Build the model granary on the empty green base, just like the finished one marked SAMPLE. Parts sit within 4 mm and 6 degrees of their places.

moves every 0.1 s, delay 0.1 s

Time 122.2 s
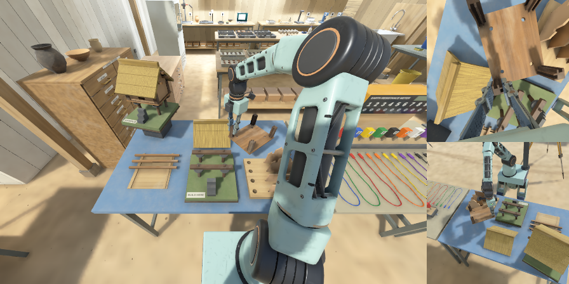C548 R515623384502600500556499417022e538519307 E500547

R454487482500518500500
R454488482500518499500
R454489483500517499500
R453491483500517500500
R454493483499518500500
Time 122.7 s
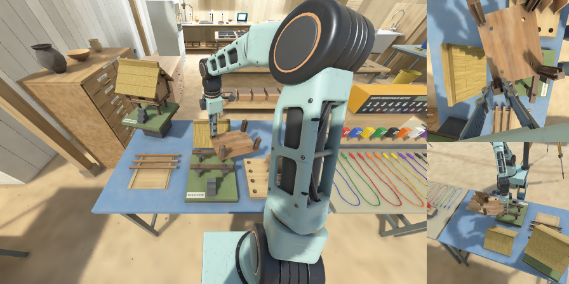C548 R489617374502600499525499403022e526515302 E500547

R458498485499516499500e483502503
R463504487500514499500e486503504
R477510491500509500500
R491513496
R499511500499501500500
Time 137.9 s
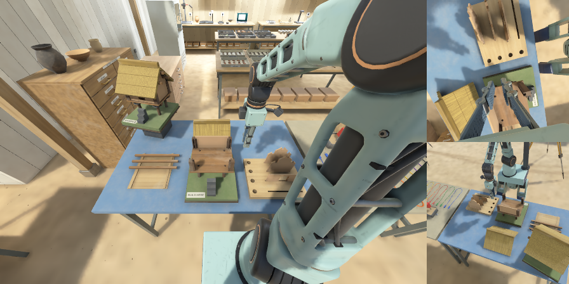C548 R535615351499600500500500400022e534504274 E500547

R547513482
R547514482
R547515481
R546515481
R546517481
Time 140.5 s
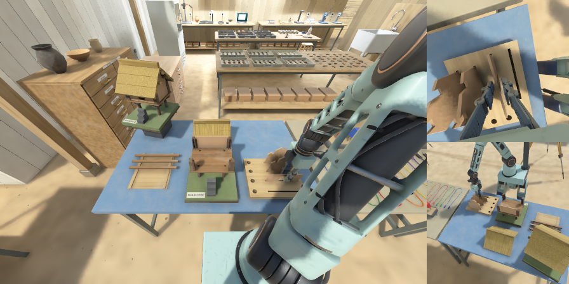C548 R580652334500600498499498400023e555512287 E500547

R500500500500500500477
R500500500
hold
hold
hold
hold
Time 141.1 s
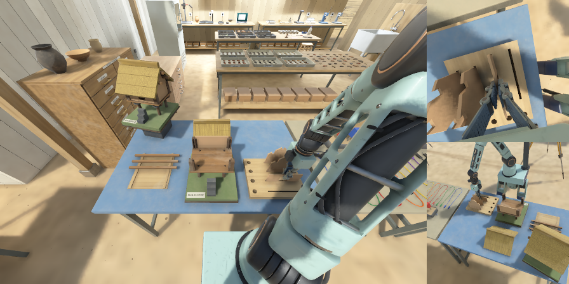C548 R580652334500600498499498400004e555512287 E500547

hold
hold
hold
Re492500505
Re486500508
Re486500509
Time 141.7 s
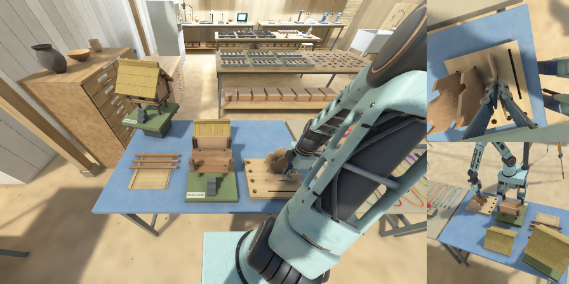C548 R580651334500600499499499400004e552512289 E500547

Re486500509
Re486500510
Re486501509
Re486501509
Re486502509
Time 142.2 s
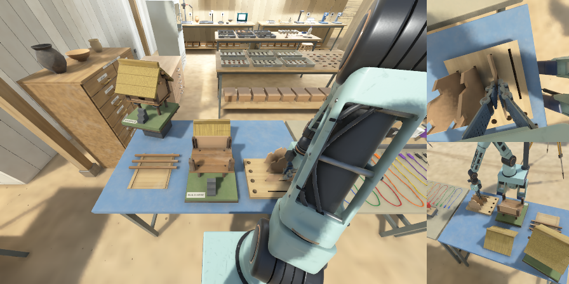C548 R580651334500600499499499400004e545512294 E500547

R500495500
R500487500
R499478500
R497471502
R490464506
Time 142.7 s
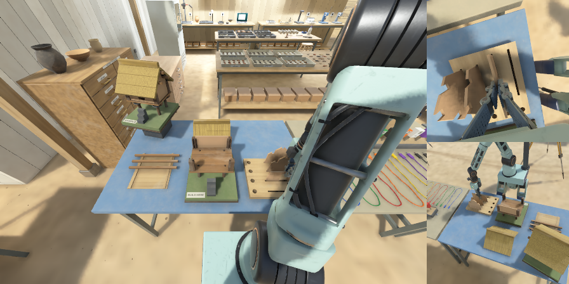C548 R580642334501600499499499400004e539509289 E500547

R482459510
R475457512
R472458512
R470458512
R470460511
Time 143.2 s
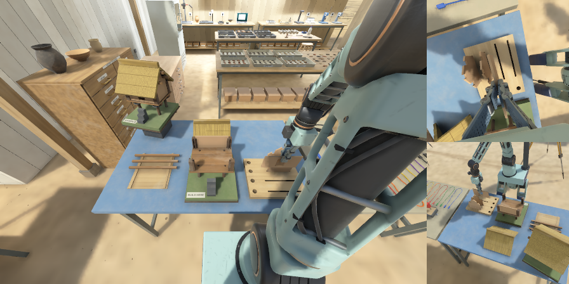C548 R566619340501600499499499400004e533504273 E500547

R472467510
R475477508
R471485507
R462488507
R454489506
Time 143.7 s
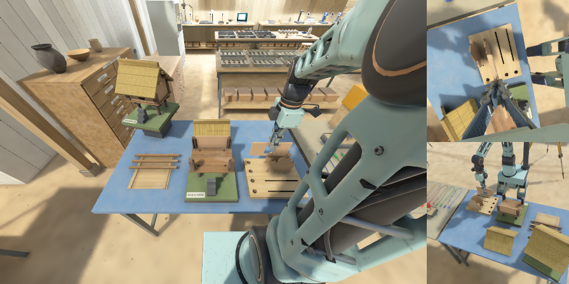C548 R550607345501600498499498400004e530503267 E500547

R450490504
R448490500501499501500
R448489497
R449489493
R449490491
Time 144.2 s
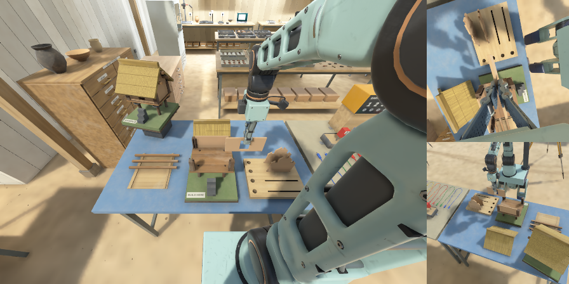C548 R522601344501600499500499400004e528502261 E500547

R450491487
R450492484
R500500500500500500500
hold
hold
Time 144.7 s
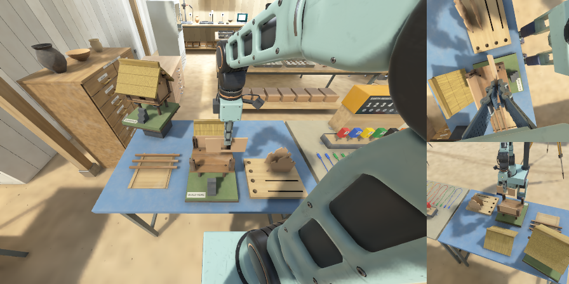C548 R510599341501600499500499400004e527502260 E500547

hold
hold
hold
hold
Re500496501
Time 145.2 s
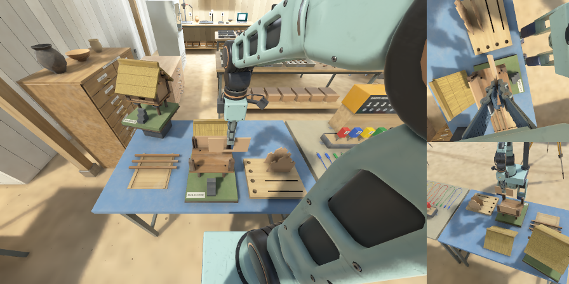C548 R511599341501600499500499400004e528502260 E500547

R500501500e499491503
Re499487505
Re499484505
Re498482506
Re498482507
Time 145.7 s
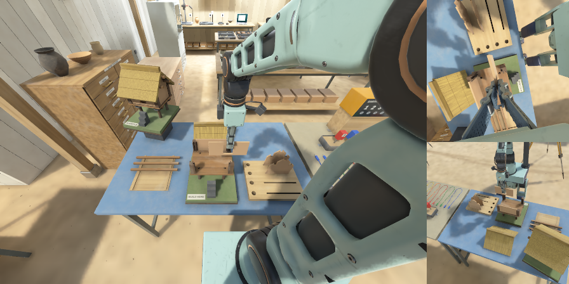C548 R511605341501600499500499400004e527503262 E500547

Re498482508
Re498483507
Re498485507
R500499500e498488505
Re499492503
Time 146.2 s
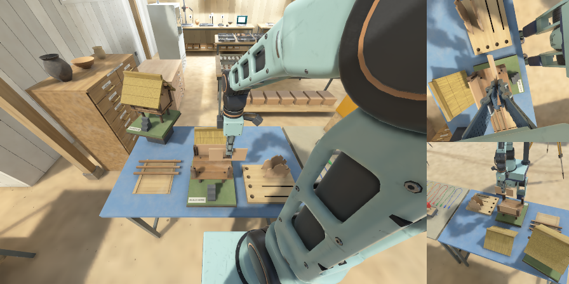C548 R511615341501600499500499400004e526503266 E500547

hold
hold
hold
hold
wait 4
R497493499
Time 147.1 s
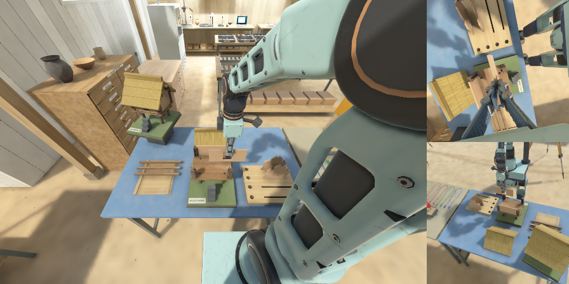C548 R511616341501600499500499400004e526503267 E500547

R492488497
R480490492
R468497488
R465507487
R468514488500500501500
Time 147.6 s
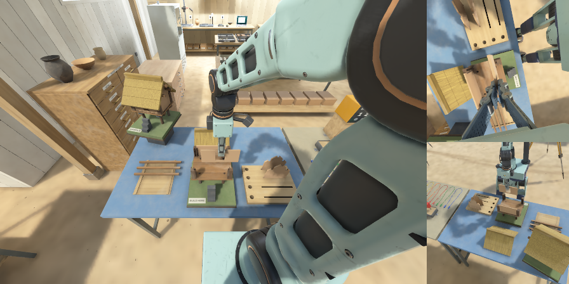C548 R499614337502600500500500400004e525502264 E500547

R480516492
R491514496
R497510499
R499506500
R500503500
